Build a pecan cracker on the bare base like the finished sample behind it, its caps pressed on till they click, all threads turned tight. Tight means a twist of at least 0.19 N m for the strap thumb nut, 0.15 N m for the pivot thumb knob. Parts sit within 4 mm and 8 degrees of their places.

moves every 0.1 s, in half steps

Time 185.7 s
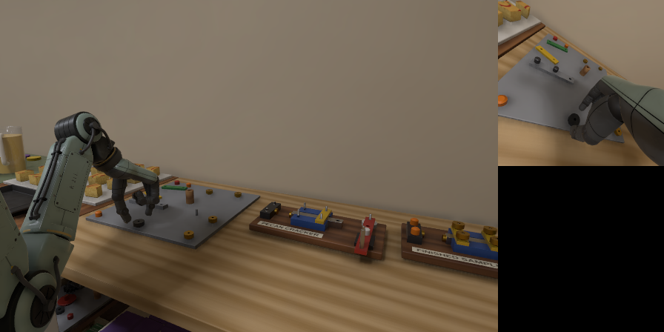C515 R426582435500600500567500574024t519527648i519586650m508552589r487548580e412580344

R500516500
R500518500
R500514500
R500508500
R500504500
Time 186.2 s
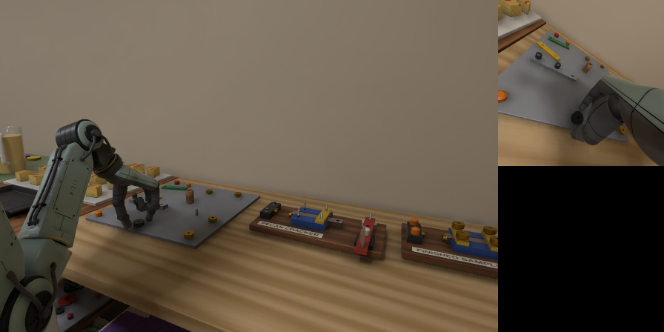C515 R426586435500600500567500574024t519527648i519586650m508552589r487548580e412581341

hold
hold
Rt500502500i500497500
Rt501505500i501494500
hold
Rt500504500i501494500
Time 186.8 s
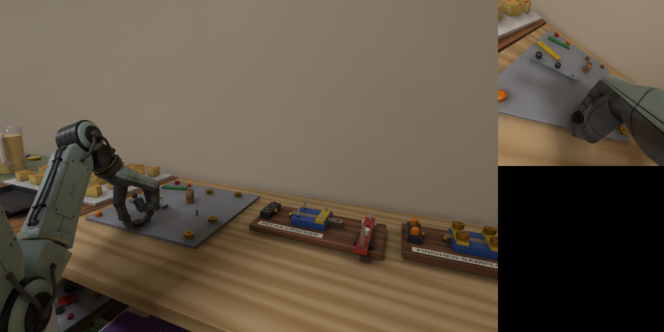C515 R426587435500600500567500574016t520531648i520581650m508552589r487548580e412581341

Rt500503500i501495500
Rt499503500i500494500
Rt500501500i500497499
Rt501507498i501492497m500500498r500500498
Rt501514497i502487496m500499496r500500496
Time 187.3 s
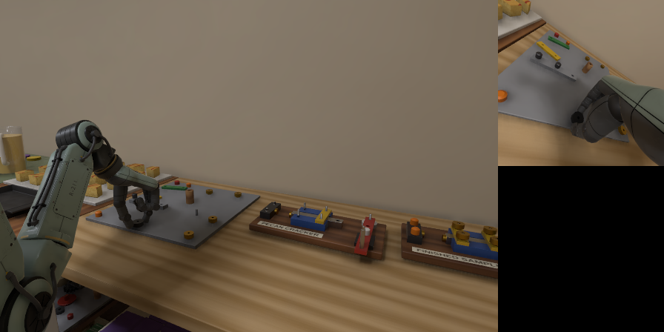C515 R426587435500600500567500574013t520532648i521576650m508552588r487548578e412581341

Rt501515496i502487496
Rt501515496i502486496m500500496r500500496
Rm500500496r500500497
Rm500500496r500500497
Rm500500496r500501497
